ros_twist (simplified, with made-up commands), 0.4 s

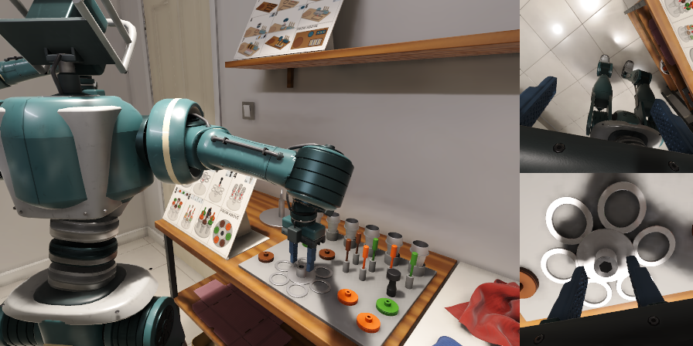R 151 -484 55, 0 0 -100, -67 -74 0, 46. L 309 170 389, 0 0 -100, 0 -100 0, 110. Base. Camera -552 -432 511, 96 8 -28, 8 -100 -1

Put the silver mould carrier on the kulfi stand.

right_twist: {linear: {x: -0.001, y: 0.000, z: -0.055}, angular: {x: 0.00, y: 0.00, z: 0.00}}
right_gripper: {position: 0.046}
left_twist: {linear: {x: 0.000, y: 0.000, z: 0.000}, angular: {x: 0.00, y: 0.00, z: 0.00}}
left_gripper: {position: 0.110}
cmd_vel: {linear: {x: 0.000, y: 0.000}, angular: {z: 0.000}}
